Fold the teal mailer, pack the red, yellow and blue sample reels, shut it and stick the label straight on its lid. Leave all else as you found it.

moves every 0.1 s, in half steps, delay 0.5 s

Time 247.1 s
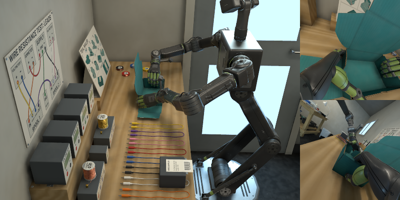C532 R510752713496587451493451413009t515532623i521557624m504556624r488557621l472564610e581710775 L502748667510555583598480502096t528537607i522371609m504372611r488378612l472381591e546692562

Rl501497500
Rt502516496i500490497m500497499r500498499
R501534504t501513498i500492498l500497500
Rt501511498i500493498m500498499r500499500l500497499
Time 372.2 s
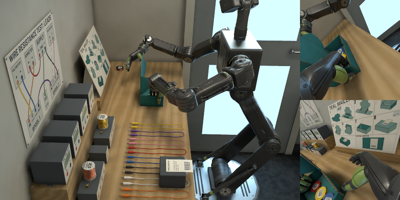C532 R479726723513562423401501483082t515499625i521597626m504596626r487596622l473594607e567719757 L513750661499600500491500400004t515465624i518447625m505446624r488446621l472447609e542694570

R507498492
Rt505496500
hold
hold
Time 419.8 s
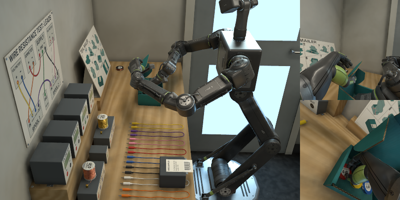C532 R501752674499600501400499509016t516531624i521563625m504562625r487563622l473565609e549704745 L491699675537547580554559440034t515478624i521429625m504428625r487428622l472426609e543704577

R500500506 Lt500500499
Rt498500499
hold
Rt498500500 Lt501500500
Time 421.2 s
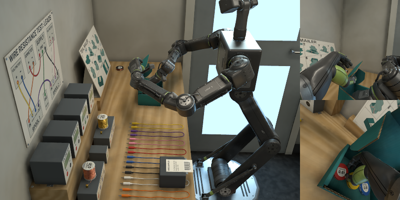C532 R499751677499600501400499509024t515528624i521567625m504567625r487567622l472570610e549703748 L491699675537547580554559440035t515478625i521429625m504428625r487428622l472426609e543704577

hold
R503500499
R503500499
R503500499
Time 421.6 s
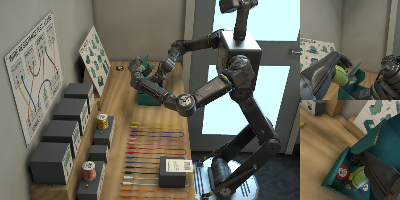C532 R500748674501600500400501510064t515507624i521587625m504586625r487586622l473587609e548703746 L491699675537547580554559440035t515478625i521429625m504428625r487428622l472426609e543704577

R502500501 Lt500499499
R502502501
R502504501
hold
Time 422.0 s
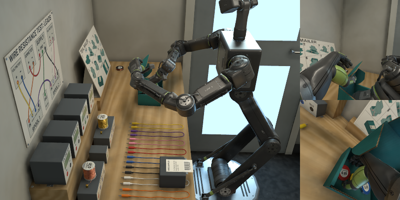C532 R500748673500600500400500510065t515506624i521587625m504587625r487587622l473588609e548703745 L491699675537547580554559440034t515478625i521429625m504428625r487428622l472426609e543704577

R502500501
hold
hold
hold
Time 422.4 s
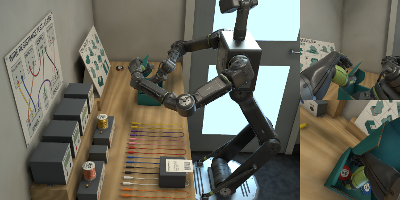C532 R501749673500600500400500510065t515506624i521587625m504587625r487587622l473588610e548704745 L491699675537547580554559440034t515477624i521429625m504428625r487428622l472426609e543704577

R503502499 Lt500500501
R503506499
R503510499
R502508501
R502508501
R502510501
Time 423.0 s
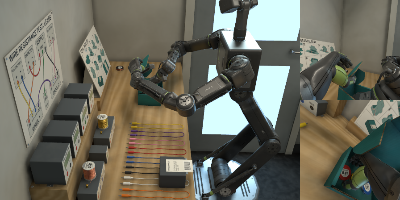C532 R500750673500600500400500510065t515506624i521587625m504587625r487587622l473588610e548704745 L491699675537547580554559440034t515477624i521429625m504428625r487428622l472426609e543704577

R502510501
R502508501
R502506501 Lt500499499
hold
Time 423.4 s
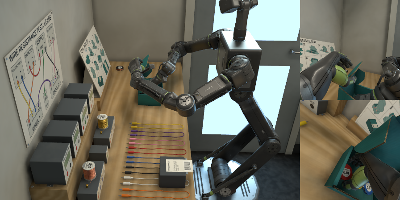C532 R501752673500600500400500510065t515506624i521587625m504587625r487587622l473588610e548705744 L491699675537547580554559440035t515478625i521429625m504428625r487428622l472426609e543704577

hold
hold
R503498497t500503500i500497500m500498500r500498500l500501500
R504498495t500505500i500494500m500495500r500495500l500498500
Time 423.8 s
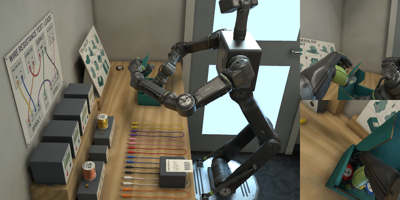C532 R500754673500600500400500510065t515506624i521587625m504587625r487587622l473588610e549706744 L491699675537547580554559440035t515478625i521429625m504428625r487428622l472426609e543704577

R504498495t500505500m500495500r500495500
Rt500505500i500495500m500495500r500495500l500497500
Rt500504500i500495500m500495500r500495500l500497500
Rt500504500i500495500m500495500r500495500l500497500
Rt500499500i499500500m500495500r500495500l500497500 Lt500500501
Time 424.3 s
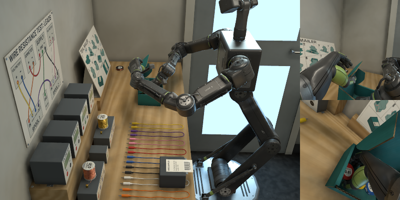C532 R501755673500600500400500510064t515507624i521586625m504586625r487587622l473588609e549706744 L491699675537547580554559440034t515477624i521429625m504428625r487428622l472426609e543704577

Rt500502500i500499500m500499500r500495500l500492500
Rt501509499i500496499m500499499
Rt501515498i500493499m500498499
Rt501516498i500493499m500497499
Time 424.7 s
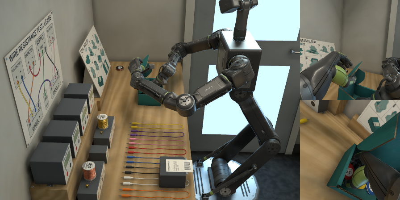C532 R501755672500600500400500510053t515512624i521580625m504580626r487580622l473585610e549707744 L491699675537547580554559440034t515477624i521429625m504428625r487428622l472426609e543704577

Ri500491499m500495499r500499500l500499500
Rm500494499
R501498503i499490499r500499500 Lt500499499
R501498504
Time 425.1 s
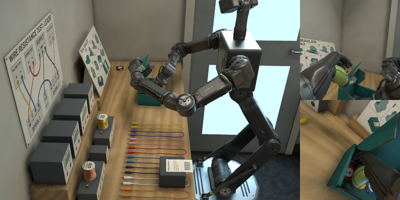C532 R501755672500600500400500510052t515512624i521579625m504578626r487574622l473577610e549707744 L491699675537547580554559440035t515478625i521429625m504428625r487428622l472426609e543704577

R500498506
R499498508
R499498510
R500498513
R500498511
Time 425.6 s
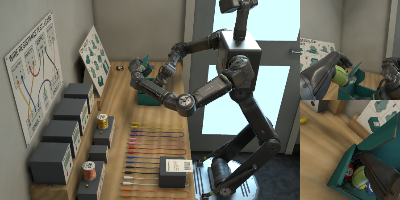C532 R501755672500600500400500510050t515514624i521579625m504578625r487573622l473575610e549707744 L491699675537547580554559440034t515478625i521429625m504428625r487428622l472426609e543704577

R500498506
R501498503
Rt499515498i500491499
hold
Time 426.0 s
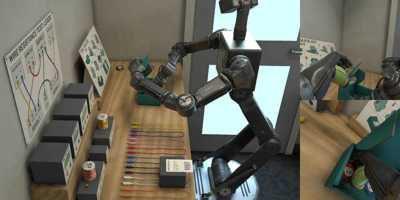C532 R500755674500600500400500510050t515514624i521579625m504578625r487573622l473575610e549706745 L491699675537547580554559440034t515477624i521429625m504428625r487428622l472426609e543704577

hold
R503498503
R502498505 Lt500500501
hold
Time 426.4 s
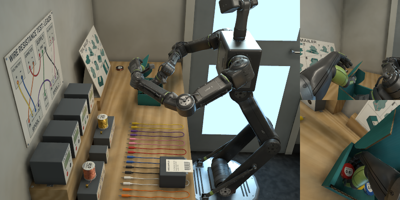C532 R500755675500600500400500510050t516514624i521579625m504578625r487573622l473575610e550706746 L491699675537547580554559440034t515477624i521429625m504428625r487428622l472426609e543704577

hold
hold
hold
Rt500507500i500495500m500498500 Lt501499499
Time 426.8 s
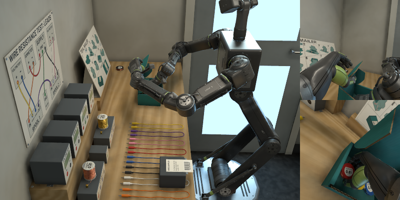C532 R500755675500600500400500510050t515514624i521579625m504578625r487573622l473575610e550706746 L491699675537547580554559440034t515478624i521429625m504428625r487428622l472426609e543704577

R504498501t501500500i500499500m500499500
Rt500498500i500502500m500502500r500502500l500502500e497494501
Rt500496500i500504500m500504500r500505500l500505500
Rt500494500i500507500m500508500r500513500l500509500
Ri500505500l500508500
Rt500498500m500505500r500508500l500505500 Lt499500500
Ri499500500m500503500l500503500
Rt500501500l500503500
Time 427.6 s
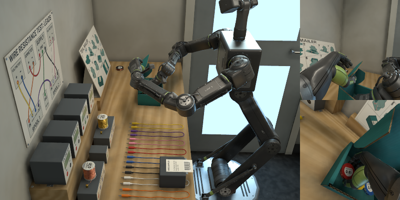C532 R500755676500600500400500510052t515512624i522580625m504579626r487573622l473575610e550706747 L491699675537547580554559440034t516478624i521429625m504428625r487428622l472426609e543704577

Rm501502500
R503496499
Rl499501500
R503494499l499500500
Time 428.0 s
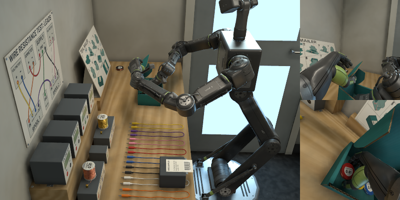C532 R500755676500600500400500510064t515507624i522586625m504586625r487586622l473585610e550705747 L491699675537547580554559440034t515478624i521429625m504428625r487428622l472426609e543704577

R503492499m500499500
R502480501
R504464501
R506442502
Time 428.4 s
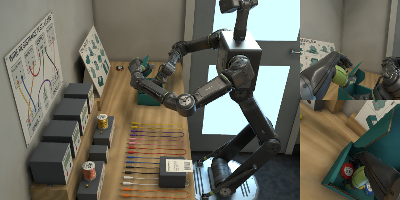C532 R500755676500600500400500510064t515508624i521586625m504587625r487586622l473588610e550705747 L491699675537547580554559440034t515478624i521429625m504428625r487428622l472426609e543704577

R507420505
R519410518500498500500e494456521
R538414535500494500500e507454541 Lt500500501
R545422540500492500500e515460548
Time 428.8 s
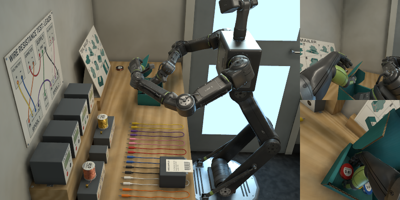C532 R500752676500600500400500510063t515508624i521586625m505587625r487586622l472588610e550705747 L491699675537547580554559440035t515478624i521429625m504428625r487428622l472426609e543704577

R540438531501494498500
R534446525501494498500 Lt500499500
R531448522
R527444520500496500500 Lt500498499
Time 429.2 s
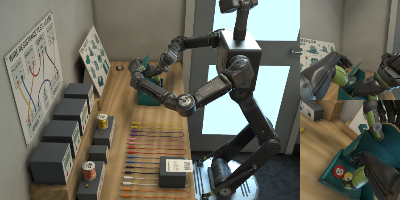C532 R503735679500600500400500508063t515508624i521586625m505586625r487586622l472588610e548698750 L491699674537547580554559440035t515478624i521429625m504428625r487428622l472426609e543704577

R522440516500494500500
R517438512
R513436511501496498500 Lt500499500
R507436509500494500500e501462509
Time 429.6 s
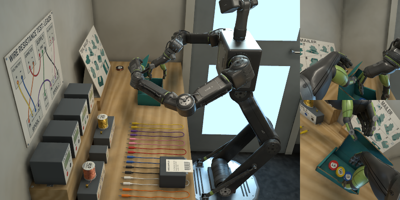C532 R512722686500600500400500504063t515508624i521586625m505586625r487586622l472588610e551691758 L491699675537547580554559440035t515479625i521429625m504428625r487428622l472426609e543704577

R502438505499496502500e502450511 Lt501499500
R497440503501496504500e501446504
R496440501501496504500e499458502 Le499500502
R497454501499496502500
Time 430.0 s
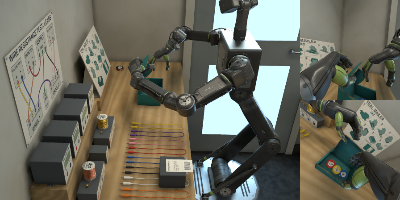C532 R516709689500600500400500500063t515508624i521586625m505586625r487586622l472588610e552685761 L491699675537547580554559440034t515477624i521429625m504428625r487428622l472426609e543704577

R500478500499498502500
hold
Lt499500500
hold
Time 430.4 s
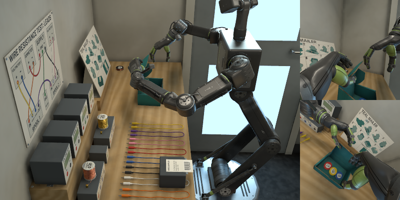C532 R515696690498600500400498497063t515508624i521586625m505586625r487586622l472588610e553675763 L491700675537547580554559440034t515477624i521429625m504428625r487428622l472426609e543704577

Rt500505500i500495500m499490500r500495500l500491500 L511500498500500506500
L524504498501502515500
Rt500505500i500495500m500495500r500495500l500498499 L534508495503504522500
Rt500504500i500495500m500497500r500495500l500499499 L537510496503504527500
Rt500504500i500495500r500495500 L539514497501502526500
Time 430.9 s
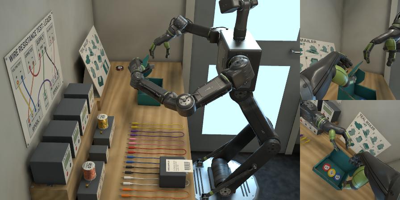C532 R515692691497600499400497496063t515508624i521586625m505586625r487586622l472588610e553671763 L491699675537547580554559440034t515477624i521429625m504428625r487428622l472426609e543704577

Rt500499500i501500500m500499500 L540516495502502524500
Rt500506500i500497500m500498500l500499500 L541518493504502525500
Rt500502500i500499500m500500499 L540520495504500525500
Rt500506500i500496500m500498500 L540522495502500524500e525522483
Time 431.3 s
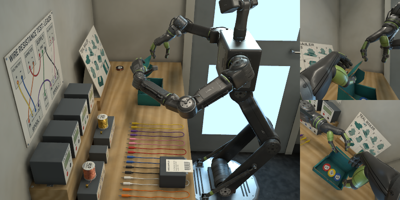C532 R515692691497600499400497496052t515512624i521581625m504578626r487582622l472580610e553671763 L495701674533550580547565440034t515477624i521429625m504428625r487428622l472426609e545707574

Rt500499500i500501500m500501500 L537522496502500524500e524520485
Rt500499500i500501500 L533524497501500526500e525524490
Ri500501500 L533526497504502525500e525526494
L533532497503502527500e527530495
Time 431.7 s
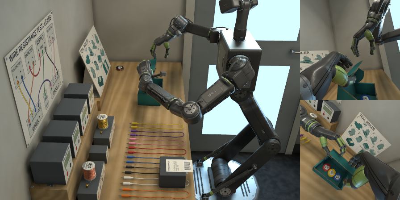C532 R515692691497600499400497496047t515515624i521578625m504576625r487577622l472579609e553671763 L502705674524554580532574441034t515477624i521429625m504428625r487428622l472426609e550712571

L531540496503500529500e532534499
L521538482502500524500e532528492
L507520456
R498514495499498508500 L496506435m499501500
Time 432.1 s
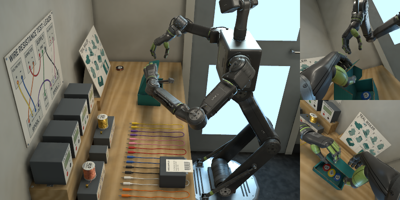C532 R515692691497600499400497496042t515518624i521576625m504576625r487577622l472579609e553671763 L509710673514556581520579442034t515477624i521429625m504428625r487428622l472426609e556718567

R488544485500496523500 L492498427501500496500m499502501
R482568479499496527500 L482498438492500497500
R480578478498496518500 L465500462481500500500
R482560485499498510500 L454502479473500503500e460452494
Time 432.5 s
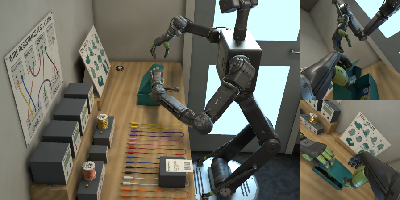C532 R515692691497600499400497496044t515517624i521576625m504576625r487577622l472579609e553671763 L515718671502556583502583444034t515477624i521428625m505428625r487428622l472426609e563724565

R492530493 L451504482469498504500m500499499
L452504481469498504500
L454504479471498504500
Rt501502500 L454504479471498504500
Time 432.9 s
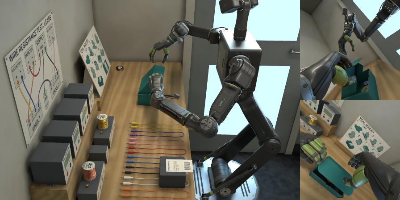C532 R512700688484599499402484494044t515517624i521576625m504576625r487577622l472579609e553678764 L513719657502558581502581442034t515477624i521428625m504429626r487428622l472426609e567722559

Rt500501500 L454504481470498506500
L452508491471500504500
L454516505473504499500
L454522515475506498500
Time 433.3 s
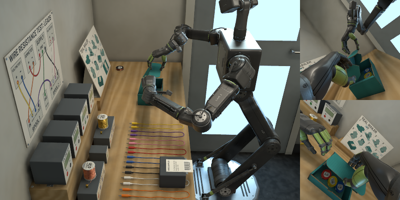C532 R509709686480598498402480493045t514516624i521576625m504576625r487577622l472579609e553683763 L503721653500572569501569428034t515477624i521428625m504429625r487428622l472426609e559712558

L453524519475506498500e451464565
L453524519475508499500
L451524519475508499500
L466530528477506498500
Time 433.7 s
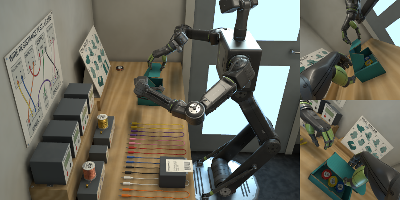C532 R509709686480598498402480493044t515517624i521576625m504576625r487577622l472579609e553683763 L491724647497587550500550413034t515477624i521428625m504428625r487428622l472426609e551704562

L486540546480506495500
Rt500501500 L498548559484506496500
L502550565484506496500
L508546567488504498500
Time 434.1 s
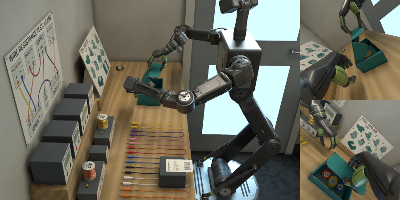C532 R509709686480598498402480493044t515517624i521576625m504576625r487577622l472579609e553683763 L480730650501595533496533406034t515477624i521428625m504428625r487428622l472426609e540697576

L517534572
L523520561e504500542
L523508542e501500509
L518500521
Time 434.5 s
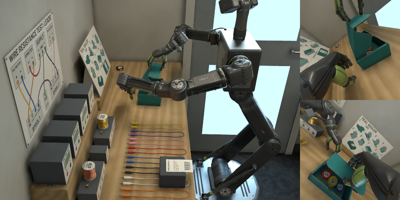C532 R509709686480598498402480493044t515517624i521576625m504576625r487577622l472579609e553683763 L475739659506598518492519402034t515477624i521428625m504428625r487428622l472426609e535693597

L511498506
hold
hold
hold
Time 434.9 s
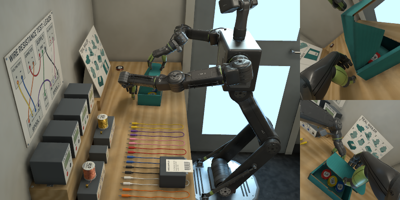C532 R509709686480598498402480493044t515517624i521576625m504576625r487577622l472579609e553683763 L478747674508599513490513401034t515477624i521428625m504428625r487428622l472426609e535692614

hold
hold
R501498496 L506496496
hold
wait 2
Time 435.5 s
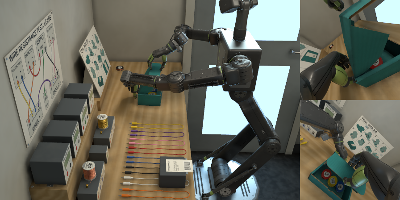C532 R509709686480598498402480493044t515517624i521576625m504576625r487577622l472579609e553683763 L479748678508599513490514401034t515477624i521428625m504428625r487428622l472426609e535693612

R490486499
R479478499500502500500
R475484499
R475498499
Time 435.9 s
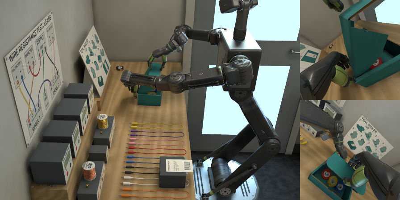C532 R509709686480598498402480493044t515517624i521576625m504576625r487577622l472579609e553683763 L480747677508599513490514401034t515477624i521428625m504428625r487428622l472426609e535693611

R485514501
R496526499
R501528498t501502499
R501534498e505512504
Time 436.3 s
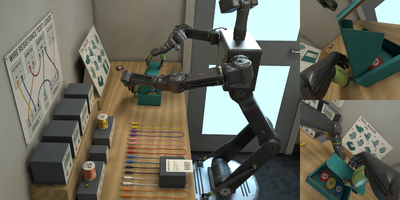C532 R506706686480598498402480494045t514517624i521576625m504576625r487577622l472579609e553682762 L480748677508599513490514401034t515477624i521428625m504428625r487428622l472426609e535693611

R501544498502500501500t501504499
R500552500503500499500t501504500r500496500l500496500
R504560499502500501500t501509500i500501501m500502502r500494500l500494500 L502500501501502498500
R511566500502502501500t501515499i500500501m500503502 Li503501501
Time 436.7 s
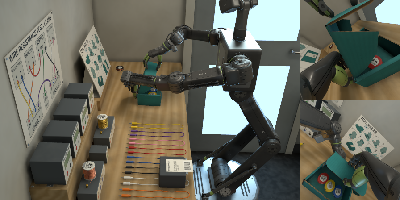C532 R503708686479598498402479494045t514515625i521576625m504575624r487577622l472579609e553683762 L480747677508599513490514401034t515477624i521429625m504428625r487428622l472426609e535693611

R513568500502502501500t501523497i500499501m500503502 Lt501501500i504502501
R508568501502502501500t502528497i500499502 L512498502
R503566503502502501500t503536494i500498502m500505503 Li505504500
R501562504504502501500t503541494i500499503m500506504 Lt503501500
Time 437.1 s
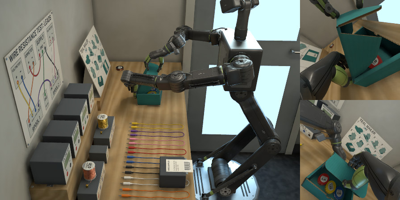C532 R504711686473596497404472493046t515509624i521571623m504570622r487575622l472577609e554685763 L479747677507599513492513401034t514477624i518428625m504428625r487428622l472426609e535693613

R496560505503502503500t503546492i500499502m500506504 Lt504501500i507505499
R492556506501502503500t504548491 Lt505501500i507506499
R489552507503504503500
R490546505502504505500 Lt503500500i506502500
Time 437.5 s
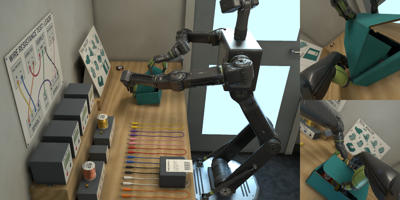C532 R508717685465594496407465494046t514502624i521563620m504563620r488571622l473573609e556691764 L478748677508599512494513401035t513477624i517426626m504428625r487428622l472426609e535692614

R488542504501504504500 Lt502495500i504502500m501501500
R483534505501502503500e508508503 Lt501491499i504504500m501502500
R482526504
Lm500502500
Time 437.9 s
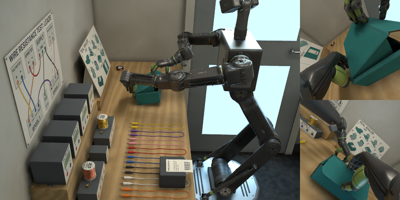C532 R511724685460591495409459493046t513499624i521559619m504560619r488571622l473573609e559696765 L477748676508599512496513401034t514477624i517428625m504428625r487428622l472426609e535692614

Lt501500500
Lt501503500i505501500m500499500
Lt501504501i505500500
R484510503
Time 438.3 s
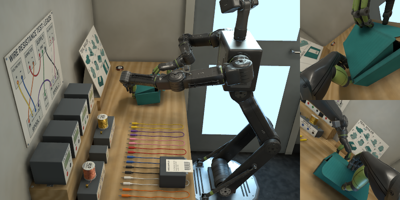C532 R513729685456590495410456493045t512499624i521559619m504560619r488571622l473573609e561699766 L477747676508599513496513401028t514473624i516429625m504430625r487428622l472426609e535692614

R490508503 Lt501503501
R496508501501504498500 Lt500503500
R500506500501504496500 Li505499501
R503504499503502492500t506544493i499501502m500507503 Lt500502500
R503502499501502490500t505534496i499504502m500507503 Lt500502501i502497501
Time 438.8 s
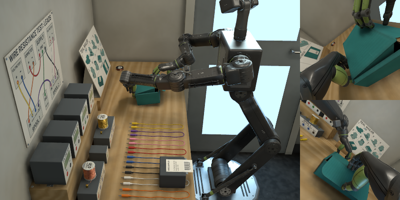C532 R513729685457590495410456493045t512499624i521559619m504560619r488571622l473573609e561699766 L477747676508599513496513401028t515473624i516430625m504430625r487428622l472426609e535692614

R503500499502502488500t504527498i500506503m500508503 Li502496500m500499500
R501500498501502490500t504520499i500507503m500507503 Lt500501500i503496500
R505498498500500494500t500491502i500510502m500506502r500506500l500506500 Li503497500
Rt500486502i500509501m500504501 Li503499501
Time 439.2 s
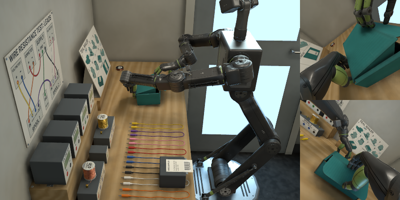C532 R516729685458591496410458494045t511503624i521563622m504564621r488571622l473573609e561700765 L478747676508599513494513401031t515476624i517431625m504429625r487428622l472426609e535692613

Rt500487501i500505500 Li503499501
R503498497t500492500
Li501500500
R503498499
